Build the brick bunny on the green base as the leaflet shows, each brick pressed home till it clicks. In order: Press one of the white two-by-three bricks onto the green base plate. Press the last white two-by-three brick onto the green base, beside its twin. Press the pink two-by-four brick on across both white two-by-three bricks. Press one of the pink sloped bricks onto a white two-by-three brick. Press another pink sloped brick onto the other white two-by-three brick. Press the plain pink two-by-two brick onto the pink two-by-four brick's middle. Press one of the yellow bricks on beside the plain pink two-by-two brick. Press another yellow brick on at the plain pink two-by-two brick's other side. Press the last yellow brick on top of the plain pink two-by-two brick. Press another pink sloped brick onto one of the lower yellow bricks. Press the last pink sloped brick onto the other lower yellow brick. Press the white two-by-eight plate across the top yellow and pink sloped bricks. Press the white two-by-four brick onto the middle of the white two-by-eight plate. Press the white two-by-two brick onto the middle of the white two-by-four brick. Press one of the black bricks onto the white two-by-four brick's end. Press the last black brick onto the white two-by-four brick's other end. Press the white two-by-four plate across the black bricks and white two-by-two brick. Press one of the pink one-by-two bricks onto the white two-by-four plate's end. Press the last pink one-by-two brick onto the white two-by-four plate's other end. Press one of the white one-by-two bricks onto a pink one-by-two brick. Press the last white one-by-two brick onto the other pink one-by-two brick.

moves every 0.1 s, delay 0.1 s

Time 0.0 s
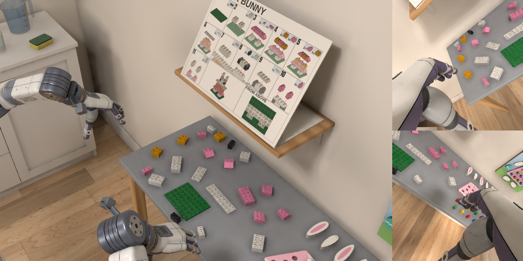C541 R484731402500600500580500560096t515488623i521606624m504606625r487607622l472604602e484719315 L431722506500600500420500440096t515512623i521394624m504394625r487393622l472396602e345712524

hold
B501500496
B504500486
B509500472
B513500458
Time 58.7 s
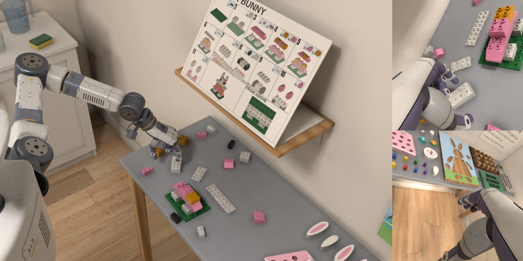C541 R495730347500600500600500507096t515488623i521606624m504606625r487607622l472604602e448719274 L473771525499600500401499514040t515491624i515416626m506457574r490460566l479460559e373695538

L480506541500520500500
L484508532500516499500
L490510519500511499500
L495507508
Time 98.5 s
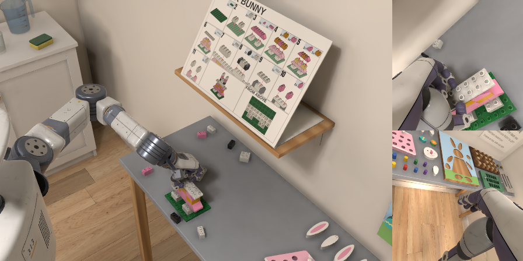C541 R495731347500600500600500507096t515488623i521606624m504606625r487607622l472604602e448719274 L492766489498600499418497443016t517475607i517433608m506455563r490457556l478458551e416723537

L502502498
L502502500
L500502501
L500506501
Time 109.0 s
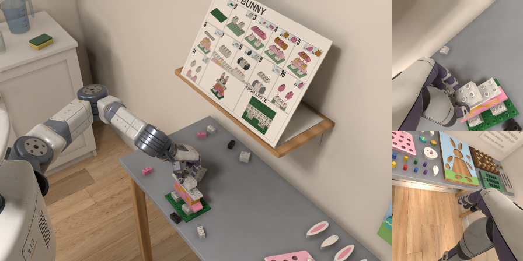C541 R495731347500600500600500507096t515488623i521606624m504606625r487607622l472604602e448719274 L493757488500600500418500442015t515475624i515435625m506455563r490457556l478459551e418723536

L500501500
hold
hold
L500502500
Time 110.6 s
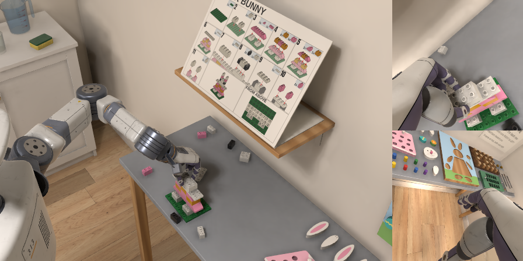C541 R495731347500600500600500507096t515488623i521606624m504606625r487607622l472604602e448719274 L493759488500600500418500443015t515475624i515435625m506455563r490457556l478459551e417722536

L499514501
L499514501
hold
hold
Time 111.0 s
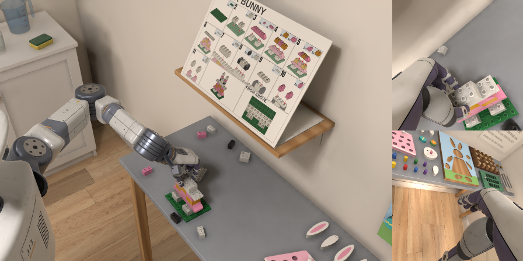C541 R495731347500600500600500507096t515488623i521606624m504606625r487607622l472604602e448719274 L493760488502600500418501443015t515475624i515435625m506455563r490457556l478459551e417722537

hold
L500505501t502483495i503518494
L500501501t500494499i501506499
L500500500t500501500i500499500
L500498500t500503500i500497500
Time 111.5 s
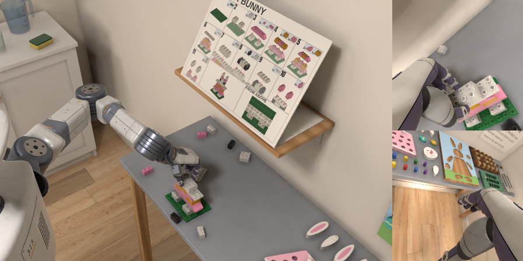C541 R495731347500600500600500507096t515488623i521606624m504606625r487607622l472604602e448719274 L493760488501600500418500443016t515476624i515435625m506455563r490457556l478459551e417722536

L499492502t500504500i500495500
L498485507500498500500t500516500i500482500m500501505r500502503l500500503
L493483521500495500500t500514500m500502507r500501503l500501503
L489487536500493500500t500509500i500489500m500502507r500502506l501502506
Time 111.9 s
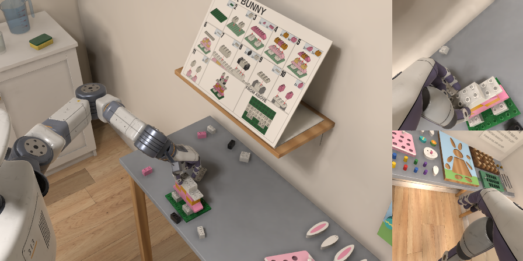C541 R495731347500600500600500507096t515488623i521606624m504606625r487607622l472604602e448719274 L493757489500600500418500442026t515482624i515427626m506456564r490457556l478459552e416721537

L488494548500491500500m500500506r500501503
L490502552500489500500m500499504l500500503
L498515546500488500500m500499503r500500502l500500502
L507527538500488500500l500500502
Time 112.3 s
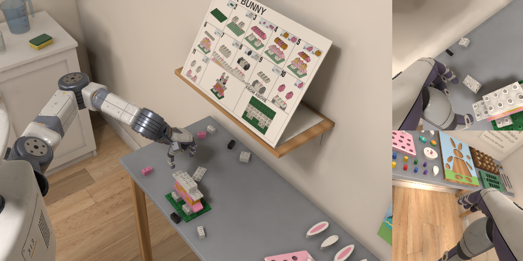C541 R495731347500600500600500507096t515488623i521606624m504606625r487607622l472604602e448719274 L488754507500600500426500433040t515491624i515416626m506457573r490459561l479461557e403713540

L520535528501488500500r500500502
L530539521501487500500r500500502
L540535516500487500500r500500502
L546528515500487500500e543528485
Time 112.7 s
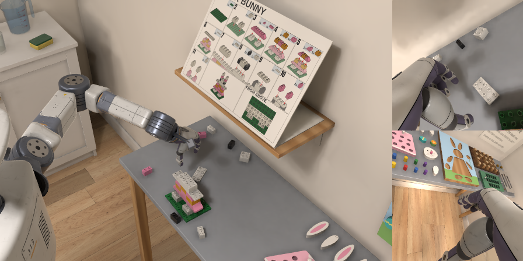C541 R495731347500600500600500507096t515488623i521606624m504606625r487607622l472604602e448719274 L495767520500600500439500421040t515491624i515416626m506456574r490459564l478461559e405718540

L550518516501487500500r500501501e547524481
L553510517501487500500r500501501e550519477
L553503518501488500500e549513475
L554498519501489499500
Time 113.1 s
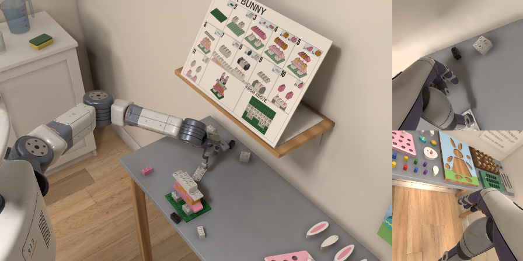C541 R495731347500600500600500507096t515488623i521606624m504606625r487607622l472604602e448719274 L514776528499600499455499411040t515491624i515416626m506456574r490460566l478461559e424728533

L553495520501489499500
L550494519501490499500
L539497514501493499500
L525501508501495499500
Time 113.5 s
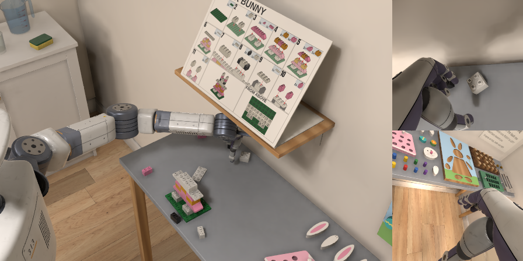C541 R495731347500600500600500507096t515488623i521606624m504606625r487607622l472604602e448719274 L536775537499600500470499405040t515491624i515416626m506456574r490460566l478461559e445729520

L512502504
hold
hold
L500499499500500500500
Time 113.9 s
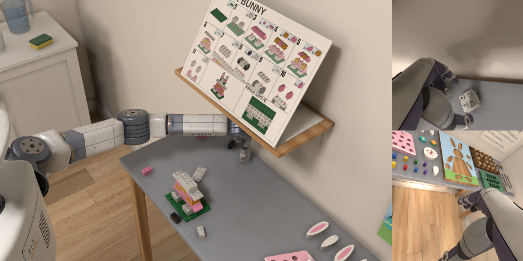C541 R495731347500600500600500507096t515488623i521606624m504606625r487607622l472604602e448719274 L542776539500600500474500403040t515491624i515416626m506456574r490460566l478461559e452729514

hold
hold
hold
L501510500t500495500i500505500
L501519500500501500500t500489500i500511500
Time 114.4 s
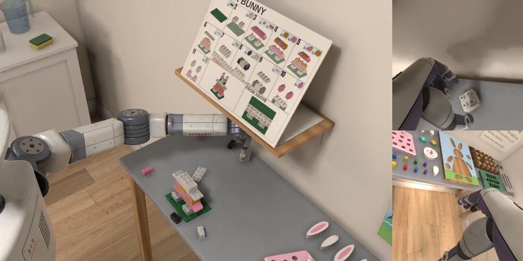C541 R495731347500600500600500507096t515488623i521606624m504606625r487607622l472604602e448719274 L542776539500600500474500403040t515491624i515416626m506456574r490460566l478461559e452729514

L501519499t500489500
L501511499t500490500i500513500
L500505500t500491500i500514500
Lt500490500i501513500
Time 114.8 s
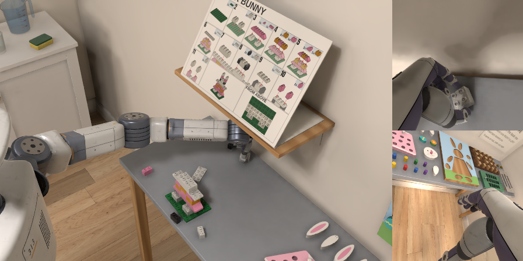C541 R495731347500600500600500507096t515488623i521606624m504606625r487607622l472604602e448719274 L543782539500600500473500404021t515479625i515430626m506456574r490460566l478461559e452731513

Lt500493500i500505499
Lt501493498i502510497m500500499r500500499
L500501500t502485495i503518493m500500497r500500497l501500498
L500500500t502478493i504524491
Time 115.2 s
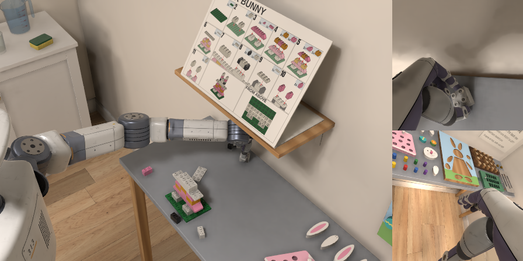C541 R495731347500600500600500507096t515488623i521606624m504606625r487607622l472604602e448719274 L542782539500600500473500404016t515477625i515435626m506456574r490460565l478461559e452731513

L496492498500502500500t502477493m500500497r500500497l501500497
L490485495500504500500t502475493i504522492m500500497r500500497
L475483489500508500500m500500497r500500497l500500498e471495528
L461485482500511500500m500500497r500500497l500500498
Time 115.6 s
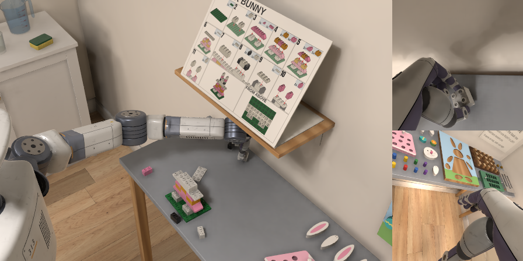C541 R495731347500600500600500507096t515488623i521606624m504606625r487607622l472604602e448719274 L540778537500600500469500405016t515477624i516436625m507456570r490460562l479461556e449731516

L452488478499514500500
L450490475499516500500m500500497r500499497l500499498
L451490474499516501500
L453488472499516501500t503476493m500500497l500499498
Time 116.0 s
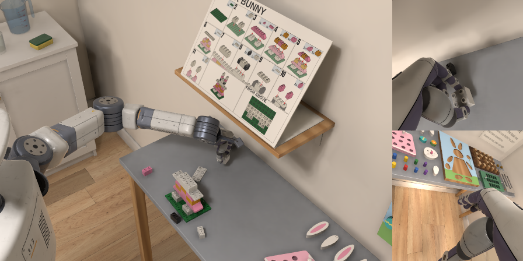C541 R495731347500600500600500507096t515488623i521606624m504606625r487607622l472604602e448719274 L520773528501600501451501413016t515477624i517436625m507456566r490460558l479460553e430729529

L457483469499517501500
L462477467500518501500m500499498r499499499l500499498
L473469465500517501500
L483464463499517501500e494487504
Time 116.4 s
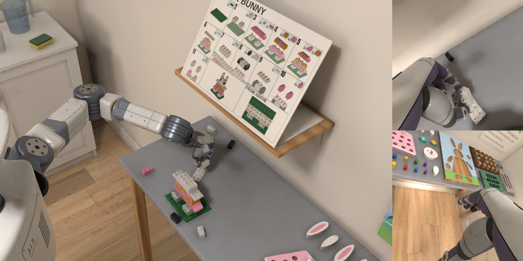C541 R495731347500600500600500507096t515488623i521606624m504606625r487607622l472604602e448719274 L504765515500600501431501427016t515476624i517436625m507456564r490459557l478459551e415723537

L491463460499515500500t504476493r500499499e506490500
L492466458499513500500
L486477458499508500500
L481488461
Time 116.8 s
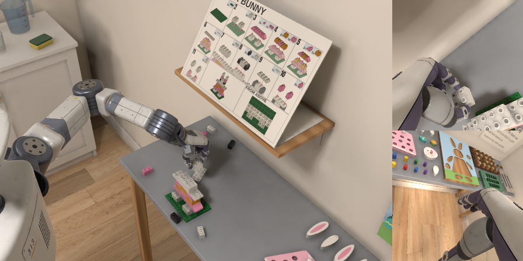C541 R495731347500600500600500507096t515488623i521606624m504606625r487607622l472604602e448719274 L499751498501600500418501442016t516476624i517436625m507455563r490458556l478458551e415719537

L484501473
L491508486500500501500
L497508495
hold
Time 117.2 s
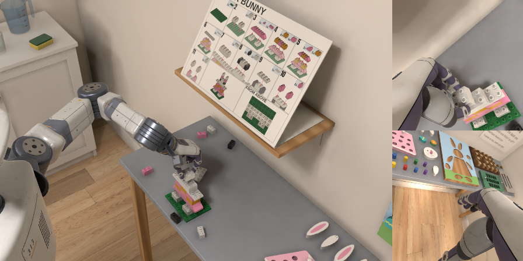C541 R495731347500600500600500507096t515488623i521606624m504606625r487607622l472604602e448719274 L494751488500600500418500443016t516476624i517436625m507455563r490458556l478458551e419720536

hold
hold
L499503501500499500500
L499506501500498501500
L499507501
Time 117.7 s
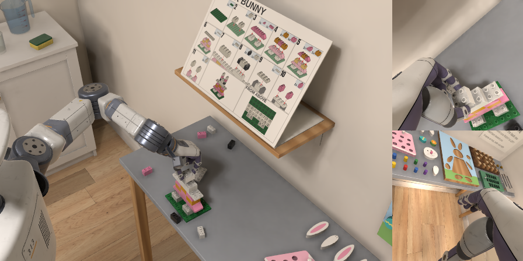C541 R495731347500600500600500507096t515488623i521606624m504606625r487607622l472604602e448719274 L494752488500600500418500443016t516476624i517436625m507455563r490458556l478458551e420721536

L500506501
L501504502
L500502503
L499501501
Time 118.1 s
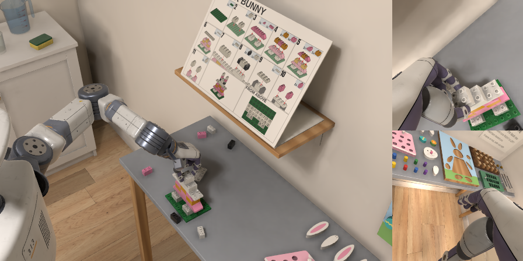C541 R495731347500600500600500507096t515488623i521606624m504606625r487607622l472604602e448719274 L493754488499600500419499442016t516476624i517436625m507455563r490458556l478458551e419721536

L498501499
L500501497
L503501498
L502501500
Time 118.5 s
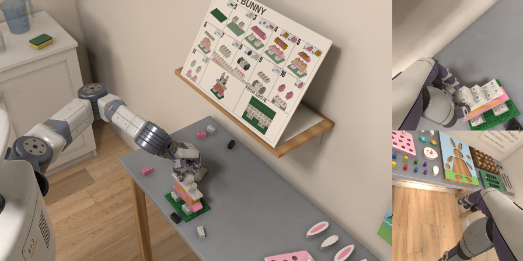C541 R495731347500600500600500507096t515488623i521606624m504606625r487607622l472604602e448719274 L493754488499600500419499442016t516476624i517436625m507455563r490458556l478458551e419721536

L500502502
L499507501
L499511500
L499511500
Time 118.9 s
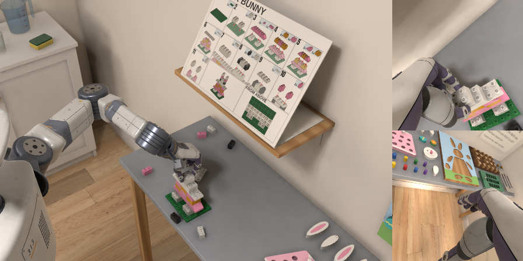C541 R495731347500600500600500507096t515488623i521606624m504606625r487607622l472604602e448719274 L493755488499600500419500442016t516476624i517436625m507455563r490458556l478458551e419722536

hold
hold
L500505500t502488498i501512497
L500501500t501500500i500501500
L500500500t500502500i500498500
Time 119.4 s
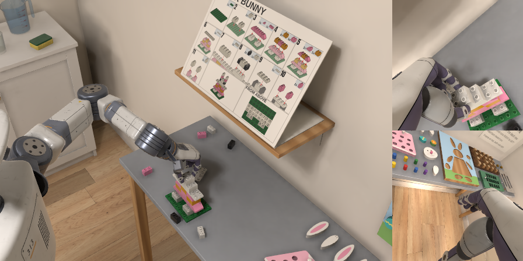C541 R495731347500600500600500507096t515488623i521606624m504606625r487607622l472604602e448719274 L493755488500600500419500442016t516476624i517435626m507455563r490458556l478458551e419722536

L499498500t500504500i500496500
L499491500t500507500i500490500m500501503r500501502l500501501
L496484503500499500500t499506500i499490500m500501506r500503503l501503503
L486485512500497500500t499502500i499494500r500501506l501502505
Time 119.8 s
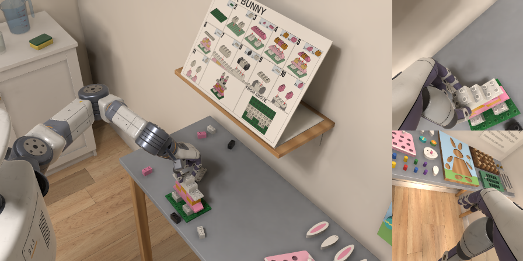C541 R495731347500600500600500507096t515488623i521606624m504606625r487607622l472604602e448719274 L493754488499600500419499442023t516481624i516430626m507455564r490458556l478459551e419722536

L476491522500496500500t499499500m500500506
L472503530500495499500m500500505r500500503l500500502
L475515533500494500500i500501500m500500504r500500502l500500502
L487529533500493500500t500499500r500500502
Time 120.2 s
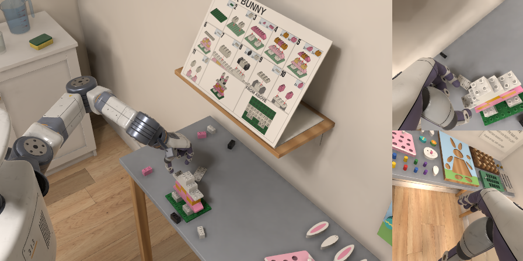C541 R495731347500600500600500507096t515488623i521606624m504606625r487607622l472604602e448719274 L485751496499600500422500438027t515483624i515424626m507456572r490460562l479461556e408716540

L501538532500493500500m500500501r500500502
L513542531500493500500r500500502l500500502
L521538531500493500500r500500502
L529531532500493500500
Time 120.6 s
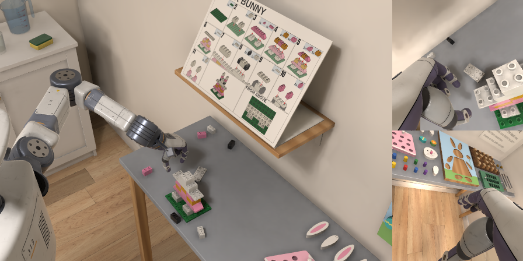C541 R495731347500600500600500507096t515488623i521606624m504606625r487607622l472604602e448719274 L484765509499600500428499430026t515482624i515425626m507456574r490460564l478461558e398712541

L534524534501493499500l501500501
L538516535501493499500e523515495
L540510536500493500500
L541503535500493499500
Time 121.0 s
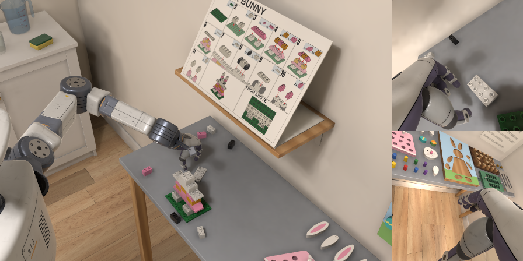C541 R495731347500600500600500507096t515488623i521606624m504606625r487607622l472604602e448719274 L496776524499600500436499423026t515482624i515425626m507456574r490460566l479461559e405718540

L541500535500493499500
L542497535501493499500
L542495535501494499500
L542494535501494499500
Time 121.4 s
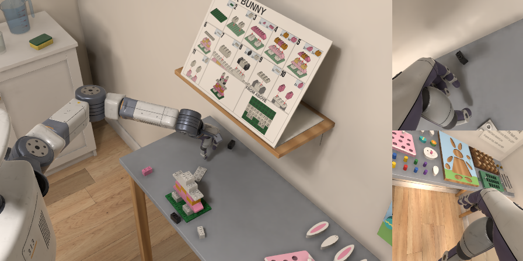C541 R495731347500600500600500507096t515488623i521606624m504606625r487607622l472604602e448719274 L513776539499600499444499417026t515482624i515425626m507456574r490460566l479461559e417724536

L540493533501495499500
L531497525500497500500
L521501516
L511502508501499499500
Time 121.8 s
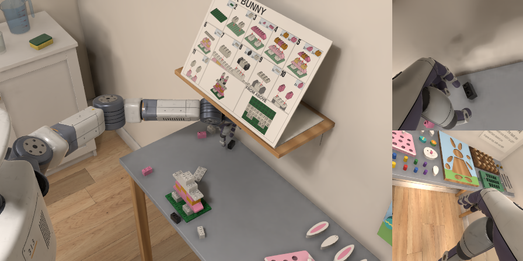C541 R495731347500600500600500507096t515488623i521606624m504606625r487607622l472604602e448719274 L528775553499600499450499414026t515482624i515425626m507456574r490460566l479461559e432727529

hold
hold
hold
hold
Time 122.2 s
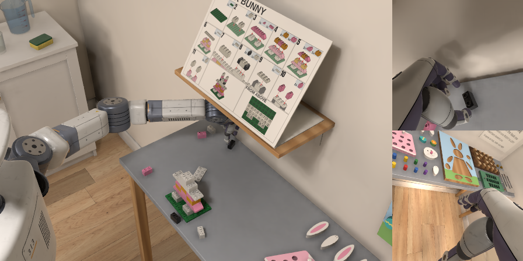C541 R495731347500600500600500507096t515488623i521606624m504606625r487607622l472604602e448719274 L531776555500600500450500413026t515482624i515425626m507456574r490460566l479461559e435728527

L501510500
L502519500499501501500
L502518499e502502497
L501511500
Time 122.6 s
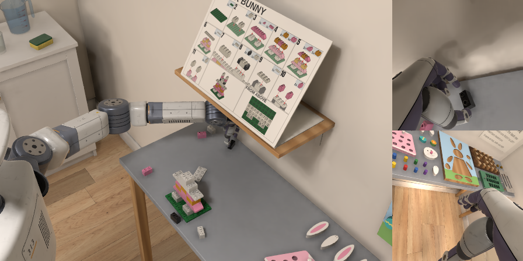C541 R495731347500600500600500507096t515488623i521606624m504606625r487607622l472604602e448719274 L531779555500600500450500413026t515482624i515425626m507456574r490460566l479461559e435729527

L499505500
L499502500
hold
hold
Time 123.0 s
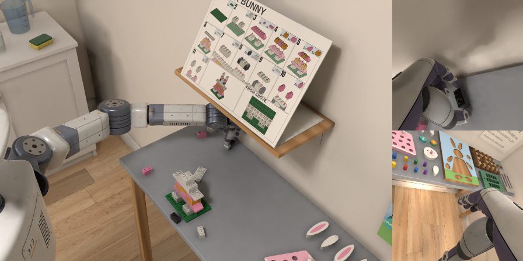C541 R495731347500600500600500507096t515488623i521606624m504606625r487607622l472604602e448719274 L531782555499600499450499414026t515482624i515425626m507456574r490460566l479461559e436729526

Lt500488500i500513500
hold
Lt500488500i500513500
Lt500497499i500507498
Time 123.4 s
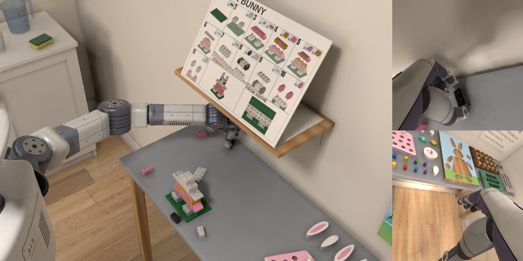C541 R495731347500600500600500507096t515488623i521606624m504606625r487607622l472604602e448719274 L531782555499600499450499414016t515475625i515432627m507456574r490460566l479461559e436729526

Lt501488496i502515495m500500498r500500498l500500498
Lt502479493i504523491m500500497r500500497
L498496498t502475492i504523491l501500497
L495488496t502474492i504523492m500500497r500500497
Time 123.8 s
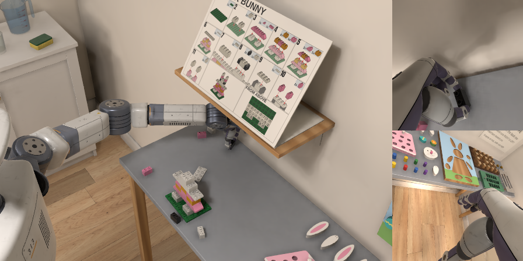C541 R495731347500600500600500507096t515488623i521606624m504606625r487607622l472604602e448719274 L531782555499600499450499414015t515476624i515435625m507456572r490460564l479461558e436729526

L485483488500501499500m500500497r500500497l501499497
L473484477500503500500t502476493m500500497
L462487469500506500500m500500497r500500497l500500498
L459489466500508500500m500500497l500500498
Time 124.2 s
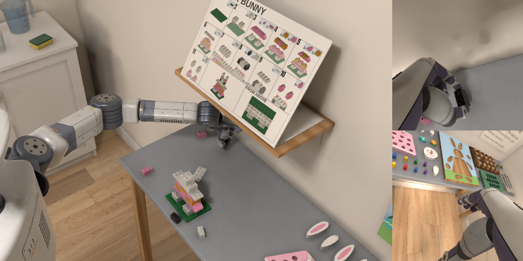C541 R495731347500600500600500507096t515488623i521606624m504606625r487607622l472604602e448719274 L524776548500600500447500415015t515475624i516435626m507456568r490460561l479460554e429727531

L457491464500510500500t503475492m500500497r500499497l500500498
L458492463499511501500
L458490463499511501500m500499497l500499499
L459488463499511501500t503476493r499499498l500499499
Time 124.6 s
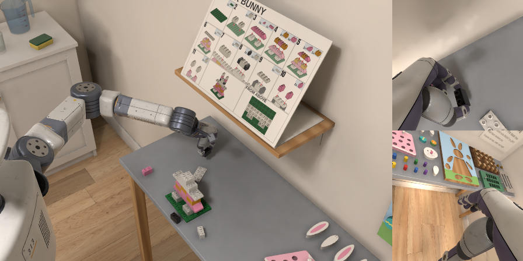C541 R495731347500600500600500507096t515488623i521606624m504606625r487607622l472604602e448719274 L506772533500600501436500423015t515475624i516434626m507456565r490459558l479460552e412722538

L461484462499511500500
L463480462499511500500
L467475462499511500500r500498499l500499499
L473471461499510501500
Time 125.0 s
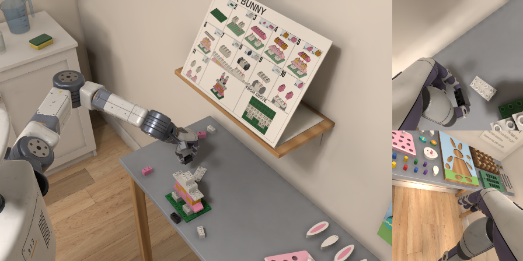C541 R495731347500600500600500507096t515488623i521606624m504606625r487607622l472604602e448719274 L491765517501600501425501434015t515475624i516434626m507455563r490458556l478459551e399713541

L483466460500508501500
L495464458500506501500
L507466458e542515494
L518470457e558519488
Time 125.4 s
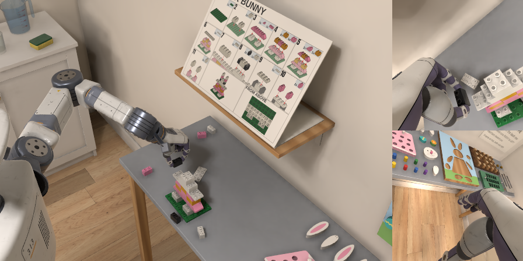C541 R495731347500600500600500507096t515488623i521606624m504606625r487607622l472604602e448719274 L485751500500600501419501442015t515475624i516434626m507455563r490457556l478458551e400712541

L525478459500501500500e563520482
L528489463
L523501473t504476493
L514511485
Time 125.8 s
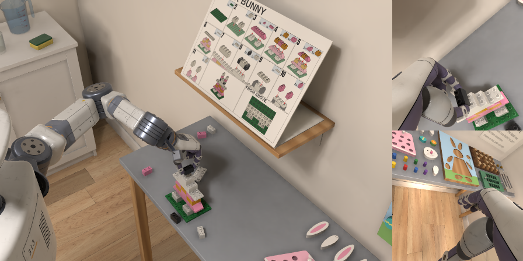C541 R495731347500600500600500507096t515488623i521606624m504606625r487607622l472604602e449720274 L495744484500600500418500443015t515475624i516434626m507455563r490457556l478458551e424720535

L505514494
L501509499
hold
hold
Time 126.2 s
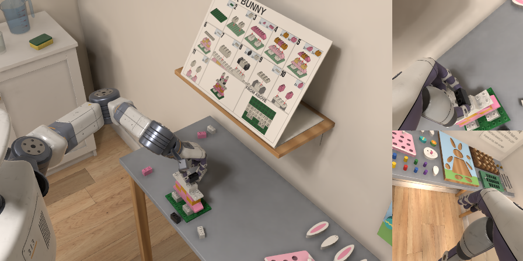C541 R495731348500600500600500507096t515488623i521606624m504606625r487607622l472604602e449720274 L498748482500600500418500443015t516475624i516434626m507455563r490457556l478458551e429723532

hold
L499505501500498503500
L498510502500496506500
L498514502500497505500
